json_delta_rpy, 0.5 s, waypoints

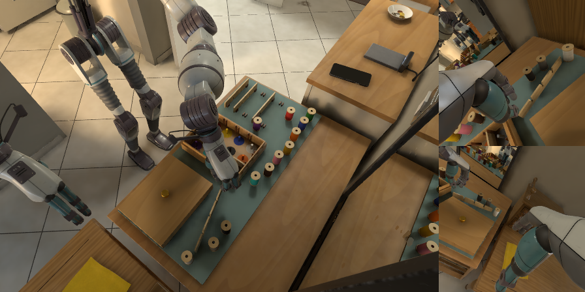R 560 -531 253, 0 0 -100, 100 0 0, 119, tips 21 -14 152, 30 130 154, 6 130 155. L 809 -205 105, 0 -2 -100, -98 20 -1, 12, tips 22 -42 153, 29 -75 155, 6 -74 155. Camera 1025 -485 899, -32 41 -85, 79 61 -1

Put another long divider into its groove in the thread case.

{"right": {"position": {"x": -0.1, "y": 0.1, "z": -0.3}, "thumb": {"thumb_x": 0.0, "thumb_y": 0.1, "thumb_z": 0.0}, "index": {"index_x": 0.0, "index_y": -0.1, "index_z": 0.0}}, "left": {"position": {"x": 3.7, "y": -19.5, "z": -3.2}, "rotation": {"roll": 1.0, "pitch": 0.1, "yaw": 22.3}, "thumb": {"thumb_x": 0.0, "thumb_y": -0.1, "thumb_z": 0.0}, "index": {"index_x": 0.0, "index_y": -0.6, "index_z": 0.1}, "middle": {"middle_x": 0.0, "middle_y": 0.1, "middle_z": 0.0}}}
